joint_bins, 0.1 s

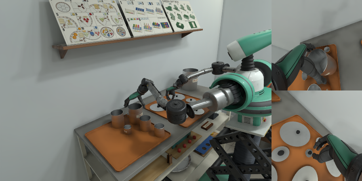R joints 94 19 -96 92 -129 70 -105, 558 44 64, 0 1 -100, 99 12 0, 16, tips 15 31 124, 23 62 125, 6 62 125, -10 40 66, -22 39 60. L joints 71 67 -57 95 52 -76 53, 584 413 127, 0 0 -100, -88 -47 0, 96, tips 15 21 119, 21 -114 119, 4 -115 120, -13 -115 117, -28 -112 97. Torso joints 238. Base. Camera -230 1040 664, 73 -57 -37, -64 -76 -7

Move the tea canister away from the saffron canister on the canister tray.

128 128 128 128 128 128 128 44 128 128 128 128 128 128 128 128 128 128 128 128 128 128 128 126 128 127 128 127 130 129 255 128 128 128 128 128 128 128 128 128 128 128 128 128 128 128 128 128 128 128
